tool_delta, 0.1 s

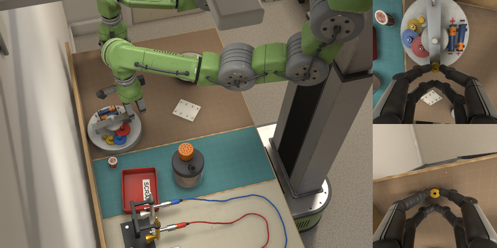R -222 1330 1167, 1 100 -9, 100 0 8, 14, tips 18 -15 146, 18 15 146, -18 4 145, -18 -7 145. L -141 1265 900, 8 100 3, -38 0 93, 13, tips 19 15 146, 18 -14 146, -18 -5 145, -18 5 145. Base. Camera 1347, 1 83 56, 100 -1 0

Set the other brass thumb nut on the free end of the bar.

R500500500500500500487t500513495i500481492m500485492r500515493 L492501500500500500487t500482492i500527486m500526484r500474484 B500500500
